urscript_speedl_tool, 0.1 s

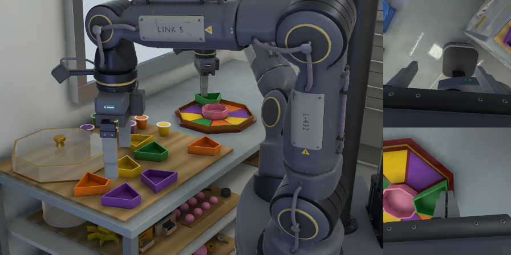R 50 656 1837, 0 100 -1, -18 1 98, 2. L -116 440 917, 0 100 0, 7 0 100, 110. Base. Camera 705, 1 39 92, 100 -2 0

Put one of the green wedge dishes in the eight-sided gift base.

speedl(in_tool([0.003, 0.007, 0.021, 0.00, 0.00, 0.00]), a=5) # right
rq_move(255) # right
speedl(in_tool([0.000, 0.000, 0.000, 0.00, 0.00, 0.00]), a=5) # left
rq_move(0) # left
set_base([0.000, 0.000, 0.00])
